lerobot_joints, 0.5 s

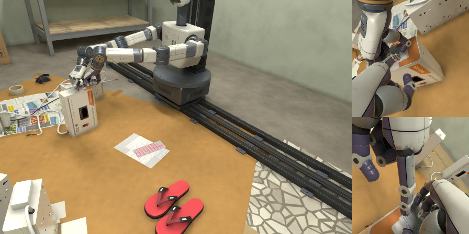R joints 78 4 -61 36 68 -56 -12, 780 -14 293, 5 4 -100, 79 61 7, 28, tips 16 17 106, 16 76 108, 6 44 74, -10 40 66, -21 39 60. L joints 93 11 -92 36 107 -73 -39, 717 92 328, -11 20 -97, -45 86 23, 0, tips 33 -78 95, 26 -143 97, 5 -40 64, -10 -38 59, -22 -38 55. Torso joints 18. Base. Camera 1153 1301 962, -55 -63 -55, -78 62 7
{"right_j1.pos": 77.9, "right_j2.pos": 3.9, "right_j3.pos": -61.0, "right_j4.pos": 36.3, "right_j5.pos": 68.1, "right_j6.pos": -55.8, "right_j7.pos": -12.2, "right_grip.pos": 29, "right_thumb_x.pos": 15.7, "right_thumb_y.pos": 17.2, "right_thumb_z.pos": 106.4, "right_index_x.pos": 16.1, "right_index_y.pos": 76.3, "right_index_z.pos": 107.9, "right_middle_x.pos": 6.1, "right_middle_y.pos": 43.7, "right_middle_z.pos": 74.4, "right_ring_x.pos": -9.7, "right_ring_y.pos": 39.8, "right_ring_z.pos": 65.5, "right_little_x.pos": -21.4, "right_little_y.pos": 39.2, "right_little_z.pos": 59.6, "left_j1.pos": 92.6, "left_j2.pos": 10.5, "left_j3.pos": -91.6, "left_j4.pos": 35.6, "left_j5.pos": 107.5, "left_j6.pos": -73.1, "left_j7.pos": -39.4, "left_grip.pos": 0, "left_thumb_x.pos": 32.8, "left_thumb_y.pos": -77.7, "left_thumb_z.pos": 94.9, "left_index_x.pos": 26.4, "left_index_y.pos": -143.4, "left_index_z.pos": 96.9, "left_middle_x.pos": 5.1, "left_middle_y.pos": -40.1, "left_middle_z.pos": 64.4, "left_ring_x.pos": -10.0, "left_ring_y.pos": -38.0, "left_ring_z.pos": 58.7, "left_little_x.pos": -22.2, "left_little_y.pos": -37.5, "left_little_z.pos": 54.7, "t1.pos": 17.9, "forward.pos": 0.0, "left.pos": 0.0, "turn_left.pos": 0.0}

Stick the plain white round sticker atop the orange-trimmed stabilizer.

{"right_j1.pos": 77.9, "right_j2.pos": 4.0, "right_j3.pos": -61.0, "right_j4.pos": 36.5, "right_j5.pos": 68.1, "right_j6.pos": -55.7, "right_j7.pos": -12.1, "right_grip.pos": 29, "right_thumb_x.pos": 15.6, "right_thumb_y.pos": 17.1, "right_thumb_z.pos": 106.4, "right_index_x.pos": 16.0, "right_index_y.pos": 76.4, "right_index_z.pos": 107.9, "right_middle_x.pos": 6.1, "right_middle_y.pos": 43.1, "right_middle_z.pos": 74.0, "right_ring_x.pos": -9.8, "right_ring_y.pos": 39.5, "right_ring_z.pos": 65.0, "right_little_x.pos": -21.3, "right_little_y.pos": 39.5, "right_little_z.pos": 59.4, "left_j1.pos": 91.7, "left_j2.pos": 4.1, "left_j3.pos": -90.4, "left_j4.pos": 26.3, "left_j5.pos": 107.2, "left_j6.pos": -73.4, "left_j7.pos": -42.9, "left_grip.pos": 0, "left_thumb_x.pos": 32.7, "left_thumb_y.pos": -78.1, "left_thumb_z.pos": 94.1, "left_index_x.pos": 26.4, "left_index_y.pos": -143.4, "left_index_z.pos": 96.9, "left_middle_x.pos": 5.2, "left_middle_y.pos": -39.3, "left_middle_z.pos": 64.6, "left_ring_x.pos": -10.1, "left_ring_y.pos": -38.0, "left_ring_z.pos": 58.5, "left_little_x.pos": -22.0, "left_little_y.pos": -37.5, "left_little_z.pos": 54.7, "t1.pos": 18.0, "forward.pos": 0.0, "left.pos": 0.0, "turn_left.pos": 0.0}
